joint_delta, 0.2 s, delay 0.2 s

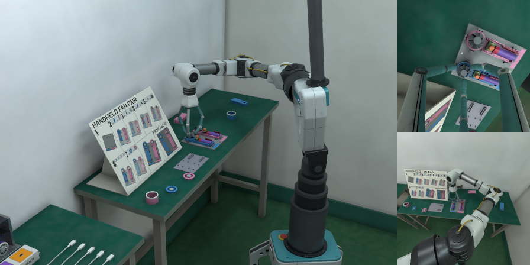R joints 77 64 -65 101 -98 98 73, 520 -315 41, 0 0 -100, -78 62 0, 44, tips 0 -28 200, 24 14 199, -25 14 200. Torso joints 243. Base. Camera 551 1823 1097, -3 -90 -44, -100 3 0

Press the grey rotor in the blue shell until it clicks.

R512499507500508517501501t500500500i500500500m500500500 B500500500
